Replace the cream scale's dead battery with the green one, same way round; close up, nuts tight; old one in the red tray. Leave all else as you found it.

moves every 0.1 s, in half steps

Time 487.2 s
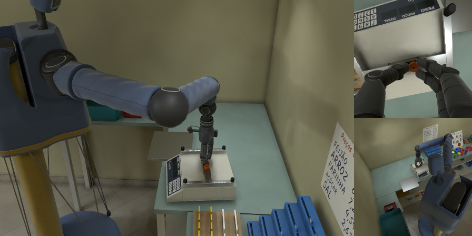C530 R533735564500600500527500596014t500481676i515517677m485517677e493617469

R497496501500520500500t500509497i500494498m500496499
R497496503500532500500t500510496i500493497m500495498
R497496503500542500500i500492497m500494498
R497496503501548498500t500512496i500491497m500492498e497500497
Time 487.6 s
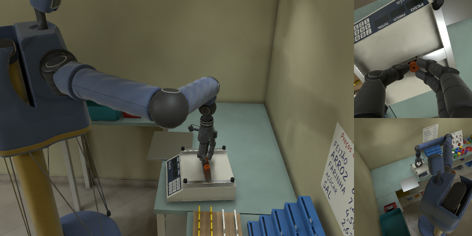C530 R533735563499600500547500588013t500481675i515517677m485516677e493618469

R497496503501542498500t500513495i500490497m500491497
R497496503500524500500t500515494i500489496m500491497
hold
Rt500515494i500488496m500490496
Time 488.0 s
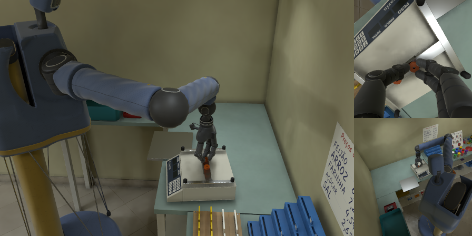C530 R532735564500600500564500577012t500482676i515516677m485516677e493618469

hold
R499496502500512500500
R498496504500548500500
R497496503500574500500
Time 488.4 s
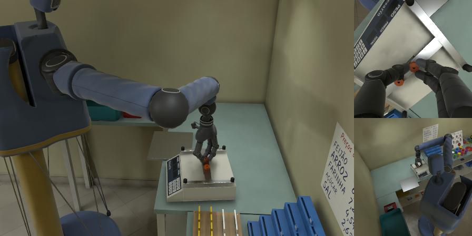C530 R532735564500600500579500562011t500481676i515515677m485516677e494618469

R497496503501554498500e498502499
Ri500490496m500491497
hold
Rt500514495i500491497
Rt500510497i500494498m500494498
R499494502t500503499i500498499m500498499
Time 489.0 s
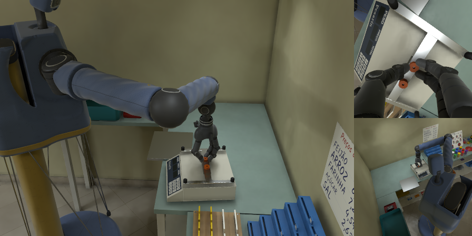C530 R532735564500600500588500548012t500481676i515516678m485516677e493618469

R499492502500496500500t500499500i500501500m500501500
R499490502500492500500t500498500i500502500m500502500
R497490501500484500500t500497499i500503500m500504500
R498494499500452500500i500503500
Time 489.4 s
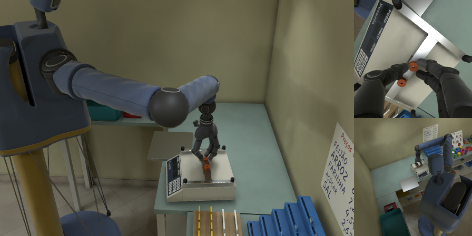C530 R533734564500600500582500557018t500478676i515518678m485519677e493618469

R498496499500420500500i500504500
R498496499500406500500t500499500i500504500m500502500e498496499
R498496499498404499500t500499501m500502501
R497498501498402499500m500502501
